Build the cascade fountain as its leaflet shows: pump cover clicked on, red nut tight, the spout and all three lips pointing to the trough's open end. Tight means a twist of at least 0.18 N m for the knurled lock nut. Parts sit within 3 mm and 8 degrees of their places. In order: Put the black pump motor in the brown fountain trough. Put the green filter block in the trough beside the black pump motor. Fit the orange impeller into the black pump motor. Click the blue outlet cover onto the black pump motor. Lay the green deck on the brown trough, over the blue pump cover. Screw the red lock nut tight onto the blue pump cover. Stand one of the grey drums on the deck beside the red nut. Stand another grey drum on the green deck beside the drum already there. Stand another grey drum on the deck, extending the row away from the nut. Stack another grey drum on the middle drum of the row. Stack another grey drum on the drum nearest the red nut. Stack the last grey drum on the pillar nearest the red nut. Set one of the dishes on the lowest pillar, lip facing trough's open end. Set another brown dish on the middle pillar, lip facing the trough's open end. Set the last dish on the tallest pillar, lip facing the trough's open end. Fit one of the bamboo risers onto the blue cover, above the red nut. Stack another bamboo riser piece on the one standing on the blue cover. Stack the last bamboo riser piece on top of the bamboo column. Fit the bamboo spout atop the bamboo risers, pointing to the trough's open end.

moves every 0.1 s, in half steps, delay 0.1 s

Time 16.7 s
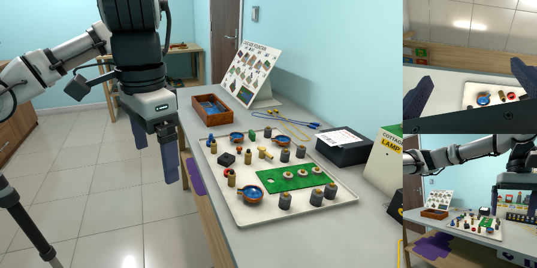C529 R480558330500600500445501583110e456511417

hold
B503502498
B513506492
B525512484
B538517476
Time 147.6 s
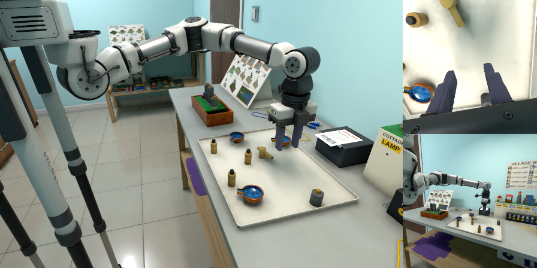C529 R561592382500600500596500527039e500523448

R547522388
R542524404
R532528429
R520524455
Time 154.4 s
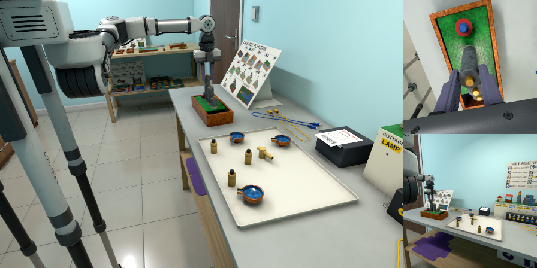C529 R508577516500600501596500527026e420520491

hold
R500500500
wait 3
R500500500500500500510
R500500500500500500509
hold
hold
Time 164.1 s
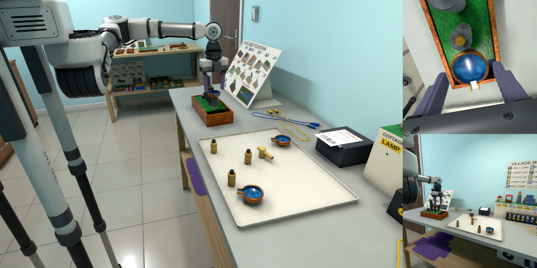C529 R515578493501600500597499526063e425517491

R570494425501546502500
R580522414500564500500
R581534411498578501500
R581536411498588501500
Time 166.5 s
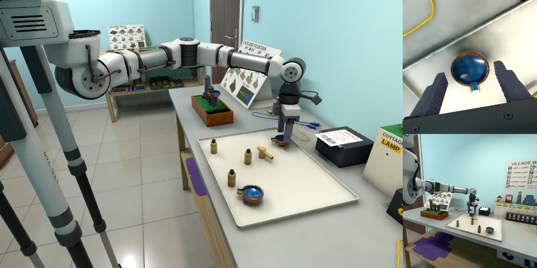C529 R571607429500600500497500400067e488538466

R500522500
hold
R500502500
R500498500500500500475
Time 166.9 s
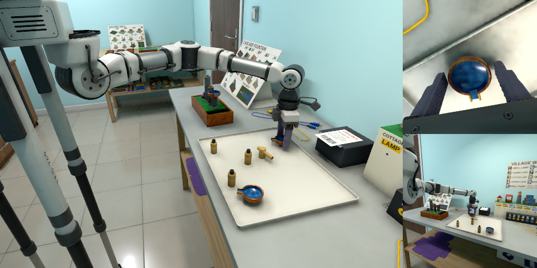C529 R571611429501600500497500400067e489540466

hold
R500500500
hold
hold
hold
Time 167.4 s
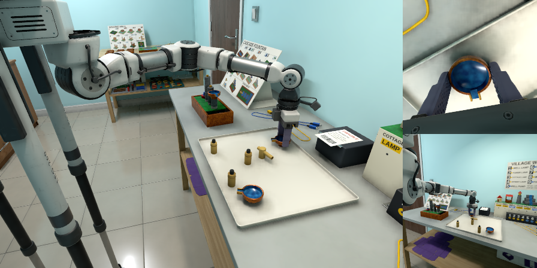C529 R571611429500600500497500400054e489540466

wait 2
R493466508500498500500
R482434522500492500500
R459420549500474500500e455462540
R439428575498454501500e432468556
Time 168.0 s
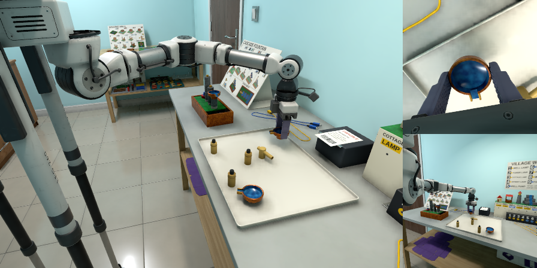C529 R569602432501600500501500400054e486536468

R426440590498440501500
R420450595499430503500
R419456598501422502500
R420456600501418502500
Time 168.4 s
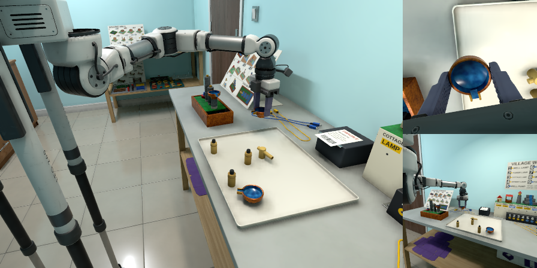C529 R553590452501600500546500411054e469529481

R419458598500414500500
R419456598498414501500
R419456598499414503500
R421458597501416502500
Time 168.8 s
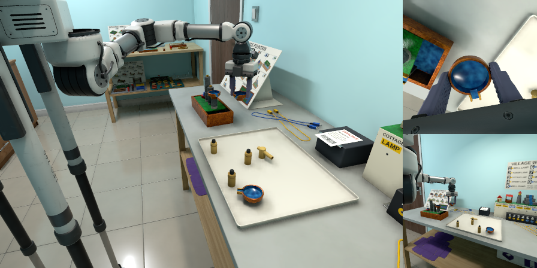C529 R534579476500600500593500462054e444521489

R421458597501422502500
R421460597500430500500
R424470591500442500500
R434484579500456500500
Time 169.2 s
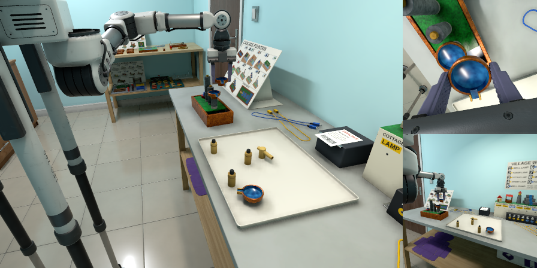C529 R518571496501600500599499513054e427515490

R452504557501472502500
R470520535501484502500
R488518517
hold
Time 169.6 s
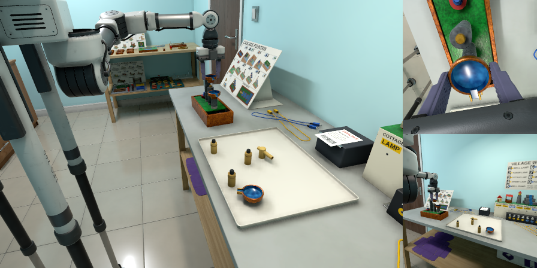C529 R511573505500600500596500528054e421515490

R500500500
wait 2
R500502500
R500504500
R500508500500498500500
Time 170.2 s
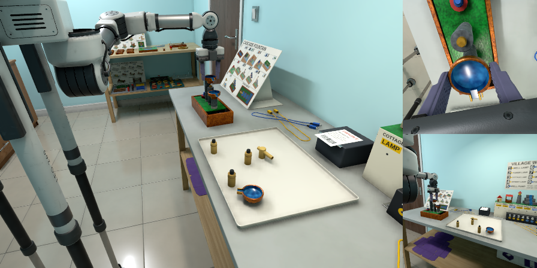C529 R511574505500600500596500528054e421516491

R500512500
R500512500e501512502
R500512500e499516503
R500512500e501510502
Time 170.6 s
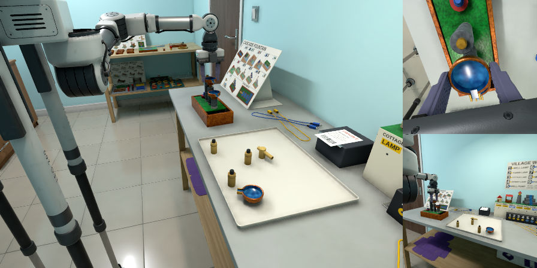C529 R511576505500600500596500528054e421518491

R500510500
R500510500
R500510500
R500508500
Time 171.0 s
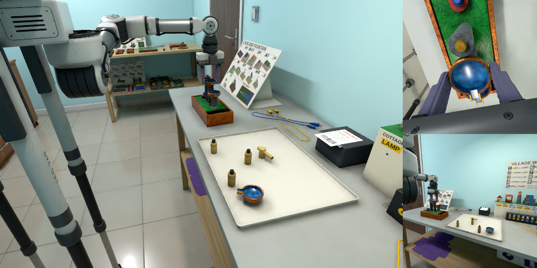C529 R511578505500600500596500528054e421519491

hold
hold
R500500500
hold
hold
hold
R500500500500500500510
R500500500500500500509
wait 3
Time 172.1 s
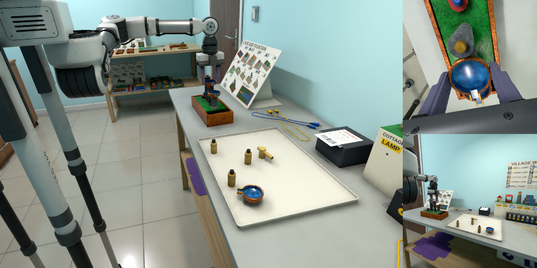C529 R511579505500600500596500528054e421519491

hold
R500488500
R500458500
R503426487500506500504
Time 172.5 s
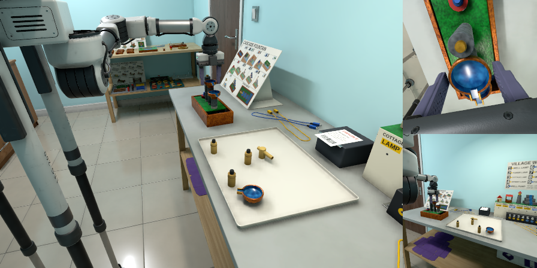C529 R511577505500600500596500528063e421517491

R506410462500516500500
R512420429500526500500
R518460400500536500500
R520498381498542501500
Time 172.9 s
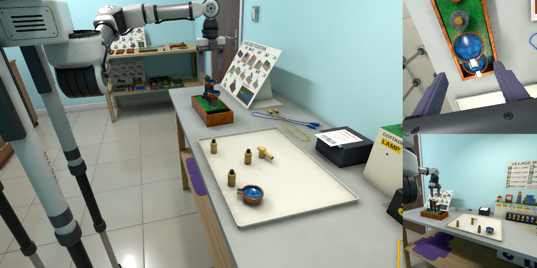C529 R513560495500600501599499515067e422509488

R521524376498548501500
R521534376500552500500
R520536377500554500500e543522506
R520536377498556501500
